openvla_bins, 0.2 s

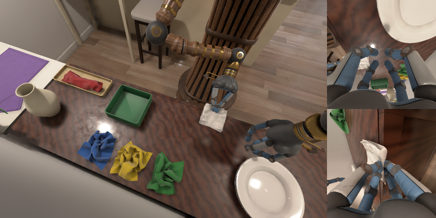R 284 -4 834, -30 93 20, 81 14 57, 4, tips 0 -10 182, 14 4 185, 4 13 184, -10 0 183. L 373 150 639, -34 42 84, 36 88 -30, 32, tips 0 26 179, 26 0 179, 0 -25 179, -26 0 179. Base. Camera 745, 2 -47 -88

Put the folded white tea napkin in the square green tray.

129 125 126 128 128 128 0 128 128 128 128 128 128 128 128 128 128 128 128 128 128 128 128 128 128 42 128 128 128 128 128 128 128 128 128 128 128 128 128 128 128
